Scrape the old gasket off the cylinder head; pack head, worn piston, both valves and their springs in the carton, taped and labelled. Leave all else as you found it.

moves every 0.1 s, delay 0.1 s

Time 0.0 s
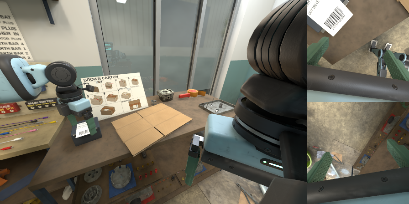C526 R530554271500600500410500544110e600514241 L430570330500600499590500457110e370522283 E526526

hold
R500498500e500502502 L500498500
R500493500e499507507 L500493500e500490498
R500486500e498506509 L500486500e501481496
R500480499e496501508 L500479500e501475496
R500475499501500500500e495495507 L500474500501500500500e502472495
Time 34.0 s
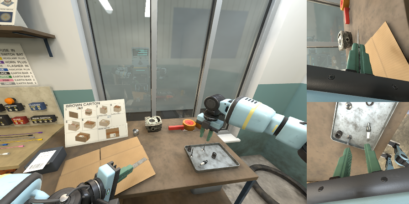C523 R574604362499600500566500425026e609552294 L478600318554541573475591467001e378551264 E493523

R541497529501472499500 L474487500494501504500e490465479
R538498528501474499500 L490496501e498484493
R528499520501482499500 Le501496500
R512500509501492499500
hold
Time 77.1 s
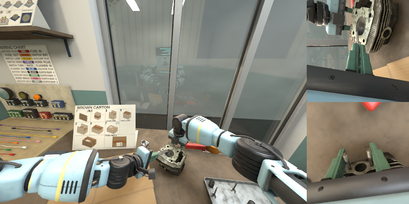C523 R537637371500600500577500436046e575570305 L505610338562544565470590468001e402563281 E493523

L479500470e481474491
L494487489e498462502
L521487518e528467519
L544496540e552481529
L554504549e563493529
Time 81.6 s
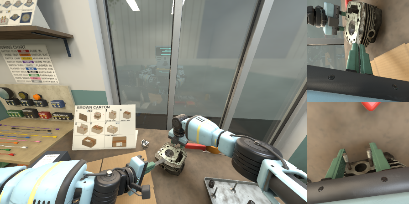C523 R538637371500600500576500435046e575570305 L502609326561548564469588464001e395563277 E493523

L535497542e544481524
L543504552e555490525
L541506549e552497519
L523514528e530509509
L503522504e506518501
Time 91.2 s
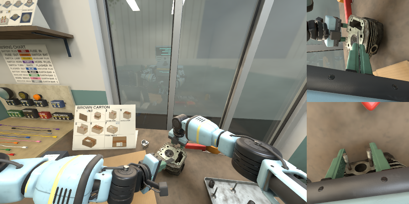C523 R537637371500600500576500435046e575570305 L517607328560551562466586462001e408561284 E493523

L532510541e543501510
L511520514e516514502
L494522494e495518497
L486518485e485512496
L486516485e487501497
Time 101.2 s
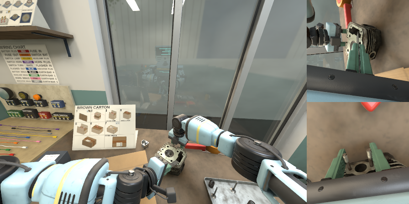C523 R537637371500600500576500435046e575570305 L521606324560551562466586462001e411565284 E493523

L526510543e535499509
L509519518e515510502
L497522495e498517497
L492521480e490516495
L488518469e485508495
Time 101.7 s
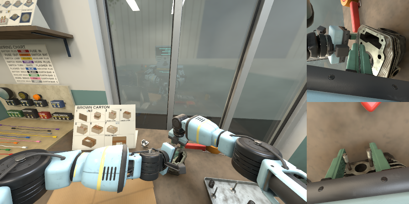C523 R537637371500600500576500435046e575570305 L532609341561549563467587464001e423567288 E493523

L478517461e476502494
L470516458e470499492
L467516457e469497490
L474499464e474490492
L484490474e484480498
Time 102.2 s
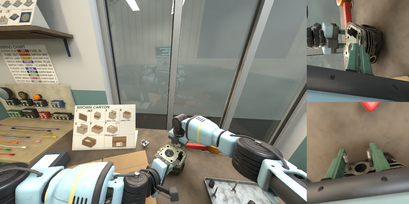C523 R537637370500600500576500435046e575570304 L521610324561546565469589465001e410572283 E493523

L499486498e501474506
L519491531e521480512
L530502549e537487515
L533505554e542491514
L526509543e535498509
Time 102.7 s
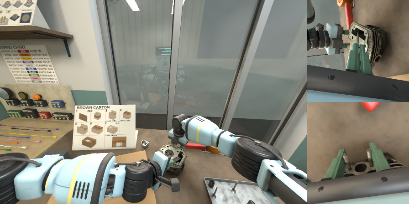C523 R537637371500600500576500435046e575570304 L524606330559552562466586462001e415564286 E493523

L510519518e516510502
L497522495e498518497
L493521479e490516495
L488519468e485509495
L479517460e476502494
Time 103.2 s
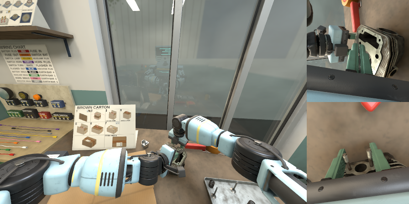C523 R538637371500600500576500435046e575570305 L531609339561547564468588466001e422569287 E493523

L470516457e470499492
L466515458e469497490
L472508465e475489493
L483493479e487477500
L500486502e504471508
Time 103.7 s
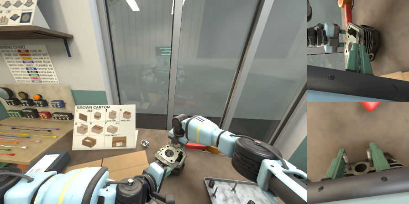C523 R538637371500600500576500435046e575570305 L518609320562545564470589466001e407573281 E493523

L519490530e523478513
L530501549e536487515
L533505555e542492514
L526510544e535498509
L510519519e515511501
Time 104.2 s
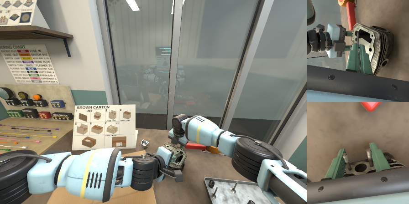C523 R537637370500600500576500435046e575570304 L528606336559552561465585461001e420564287 E493523

L498523495e498518496
L493521478e491515496
L489518467e485508496
L479517460e476502494
L470516457e470498491
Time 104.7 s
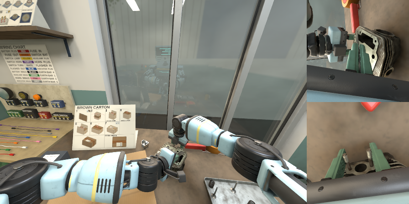C523 R537637371500600500576500435046e575570305 L530609335561546564469589466001e420571286 E493523

L466516457e468498489
L472508464e475491493
L484493479e487477501
L485483496e489469502
L471482512e474470493
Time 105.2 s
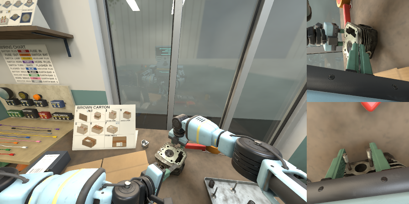C523 R538637371500600500576500435046e575570305 L517608318561548563468588464001e406571281 E493523

L457488520e465474485
L452491523e461477480
L453491524499500500500e465478479
L454490524500500499500e468477478
L463491519501500499500e477482482
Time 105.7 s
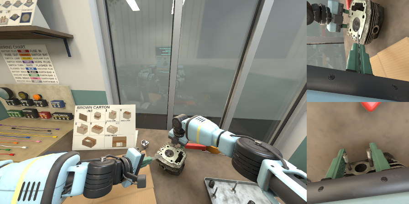C523 R537637371500600500576500435046e575570304 L496601328559552561465585461001e390558274 E493523

L481496510e489491491
Le497498498
L501501500500500499500e500500500
L500500500501499499500e500499500
L499500500
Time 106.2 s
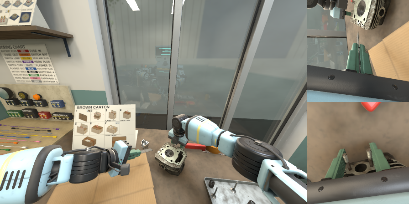C523 R537637370500600500576500435046e575570304 L487599333560551562467586462001e384553269 E493523

hold
hold
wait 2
L501501499
hold
L501501500
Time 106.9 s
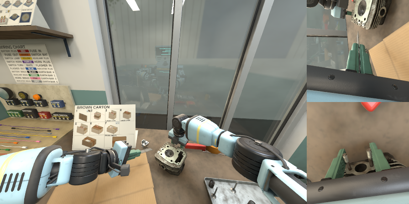C523 R537637371500600500576500435046e575570304 L487599333560550563467587462001e384553269 E493523

hold
L500500500
L502500501
L518503507
L536507515
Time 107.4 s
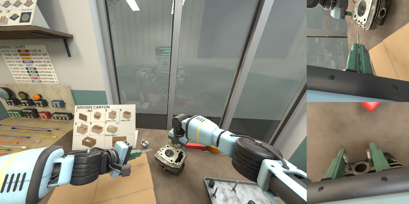C523 R538637371500600500576500435046e575570305 L488599334560550563467587462001e384553269 E493523

L546509520
L547509521501499501500
L546513526
L543518530
L526524519
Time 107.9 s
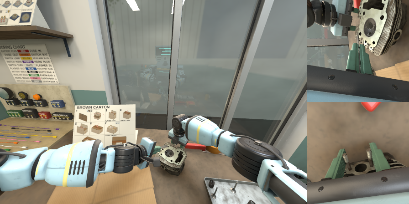C523 R537637371500600500576500435046e575570304 L512605346559550563467587462001e406559283 E493523

L505526502
L491518491500499500500
L486515485e488504495
L482513480
L478512475
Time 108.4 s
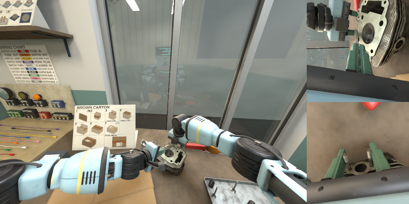C523 R537637370500600500577500436046e575570305 L515610346561544566471590467001e410569283 E493523

L483499481
L494486493
L513487514
L530499530
L523515523
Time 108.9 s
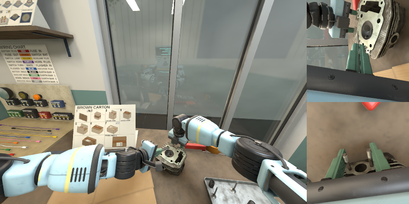C523 R537637371500600500577500436046e575570305 L514606344559549564468587463001e406563283 E493523

L505522505499500501500
L491518492
L485515485
L483513481
L481512478
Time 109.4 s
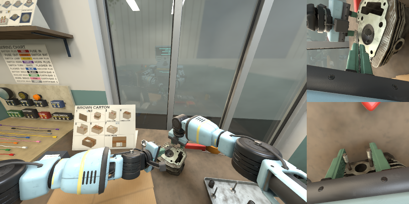C523 R537637370500600500576500436046e575570305 L515610346561544566471590467001e410569284 E493523

L485500483
L495486493
L517488509e520471513
L535499522e540486517
L527516515498500502500e531505510
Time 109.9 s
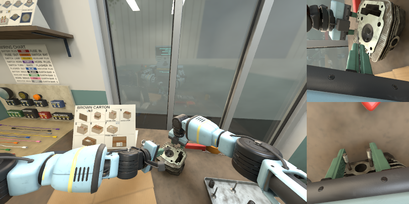C523 R537637371500600500576500436046e575570305 L516607344559549564468587463001e408563284 E493523

L506523501e507515500
L491518491e492514495
L485515483e484507494
L475512471e474500491
L466512460e464497486
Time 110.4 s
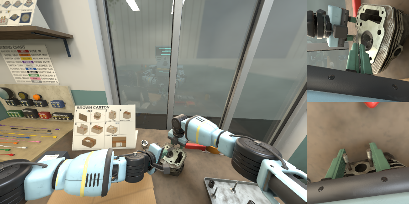C523 R536637370500600499577500436046e575570304 L518610343560544566470590467001e413569284 E493523

L463514457e463493484
L468507461e467492484
L477495473e477483490
L488487486e491473500
L512487515e515474515
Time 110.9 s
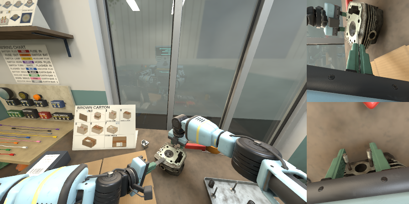C523 R537637371500600500577500436046e575570305 L503609326560547565469588465001e395571275 E493523

L534496537e538484524
L543503547e550492525
L540505546e549496520
L523513527499500500500e531506510
L504522505e507515500
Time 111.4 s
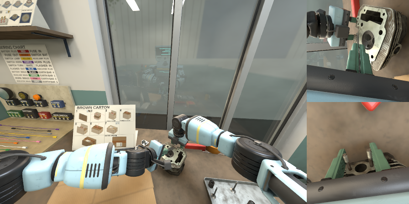C523 R537637371500600500576500436046e575570304 L520608345558551563466586462001e414563285 E493523

L492518491e491515495
L485516484e484509494
L477514474e475502491
L467515462e467497487
L463515457e463495484
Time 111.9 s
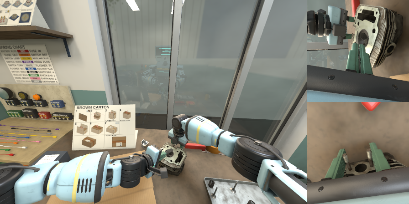C523 R537637370500600500576500436046e575570305 L515610339561544566471590467001e409571283 E493523

L467507460e466492484
L477496471e476484490
L489487485e491473500
L513487512e517474515
L536495533e539485524
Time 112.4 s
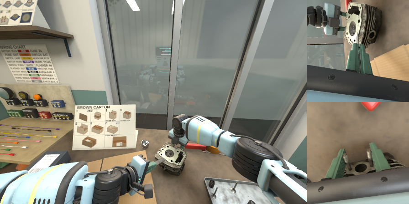C523 R538637371500600500576500435046e576570305 L504606327559548565468588464001e395568276 E493523

L546504541e551494525
L544506540e551498520
L525513524e531507510
L505522504e507516500
L491521491e492516495
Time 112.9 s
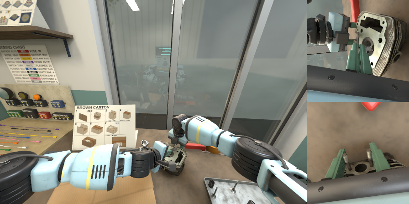C523 R537637371500600500576500436046e575570304 L523608343559549564467587463001e417565286 E493523

L485519485e486508494
L483517481e485499495
L484513479493500505500e485494496
L488500485e490482500
L494487490e495470504
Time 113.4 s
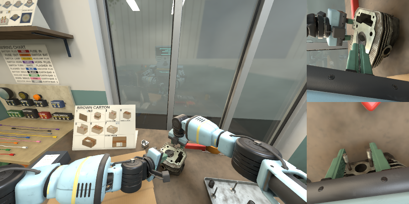C523 R537637371500600500576500436046e575570305 L517609337560545566470589466001e410572283 E493523

L497485496e499472505
Le500484503
Le500494501
Le499498500
Le499499500
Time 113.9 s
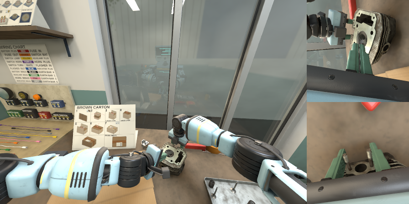C523 R537637370500600500576500436046e575570304 L516605335558551563466586462001e409564284 E493523

L500500500500500500500e500499500
R500500500 L502500502e503501501
L518504517500500499500e519506506
L534509532e539507512
L527516523e530511507
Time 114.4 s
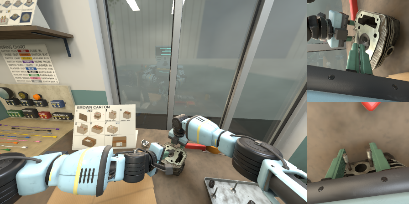C523 R538637371500600500576500436046e576570305 L521606340559551563467586461001e412565285 E493523

L507523504501500500500e509517499
L491521492e493515495
L485519485e487507495
L476516473
L466515461
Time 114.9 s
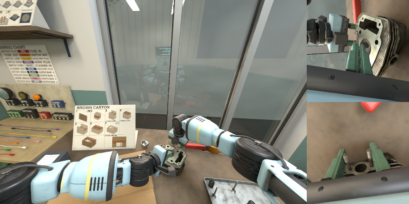C523 R537637371500600500576500435046e575570305 L523610341561544566471590467001e416573284 E493523

L461514455
L463512456
L478498468
L492486485
L515486516e518469518
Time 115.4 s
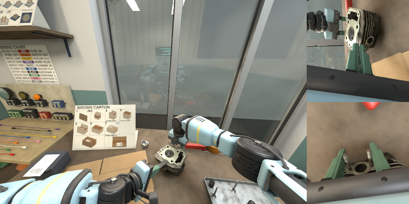C523 R537637371500600500577500436046e575570305 L507609323560546566470589465001e397575276 E493523

L535495541e541479526
L544504551e552489525
L543506550e552495519
L525513530499500501500e533504509
L505522506e509514500
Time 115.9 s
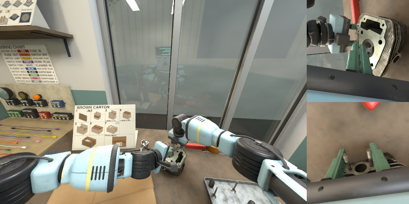C523 R537637370500600500577500436046e575570304 L526608344559550563467586462001e417566286 E493523

L491520491e492515495
L484517483e484508494
L474515470e473501491
L464515459e464498488
L461515455e461496485
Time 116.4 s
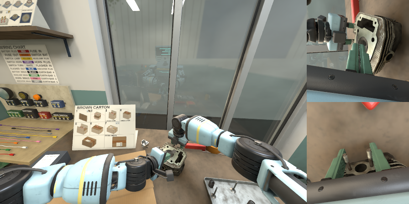C523 R537637370500600500577500436046e575570305 L519610337561544566471590467001e413574283 E493523

L463514456e464494484
L476498469e477483492
L492487483e492472503
L514487507e515474515
L533495522e534487521
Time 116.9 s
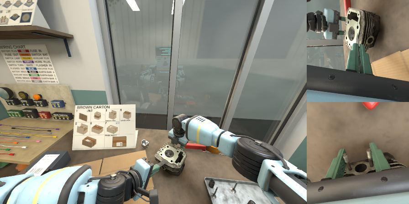C523 R537637370500600500577500436046e576570305 L508606323559548565468588464001e397571277 E493523

L542504528e543497520
L540506528e542500516
L524514516e526507507
L504523500e505516498
L491522490e492516494
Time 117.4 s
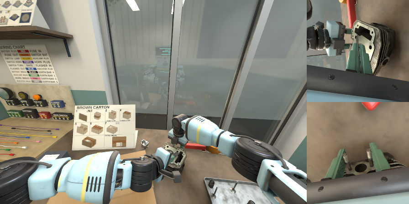C523 R537637370500600500577500436046e575570305 L525608335559549564467587463001e416569286 E493523

L485519484e486508494
L480517478e482500494
L476515473e479497493
L473515470e477496492
L474513471e478493492
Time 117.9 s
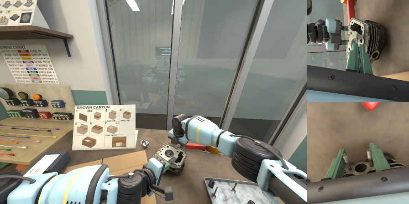C523 R537637370500600500577500436046e575570305 L517609325561543566471590468001e408576281 E493523

L482501480e486483498
L492487491e496474505
L509487510e513475513
L525495527e528485517
L531504535497500502500e534494516
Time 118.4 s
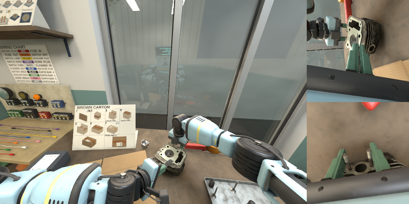C523 R537637370500600500577500436046e575570305 L515606323559549564467587463001e403571280 E493523

L530506534e534497513
L517514520e521505506
L502523502e504515498
L490522490e491516494
L485520484e486508494
